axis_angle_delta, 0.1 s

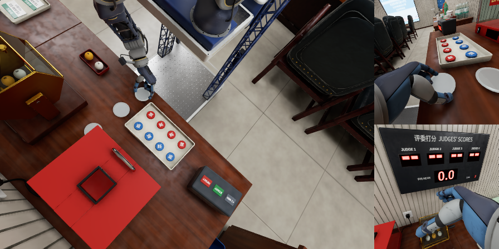R 621 -112 1374, 57 58 -59, 77 -63 12, 81, tips 13 -10 103, 18 89 104, 3 90 105, -11 90 102. L 509 107 811, 56 20 -81, 33 -94 0, 35, tips 15 -7 105, 14 -73 105, 5 -37 61, -9 -34 55. Camera 803 374 1616, -38 -4 -92, -65 72 23

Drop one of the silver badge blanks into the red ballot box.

right position: 0.0 0.0 0.0; rotation: -0.23 -0.97 0.06 0.1
left position: 0.0 0.0 -0.2; rotation: -0.91 0.41 0.00 0.2; gripper: 1.9; thumb: -0.1 -2.3 -0.3; index: 0.1 2.3 -0.3; middle: 0.1 0.0 -0.2; ring: 0.0 0.0 -0.2
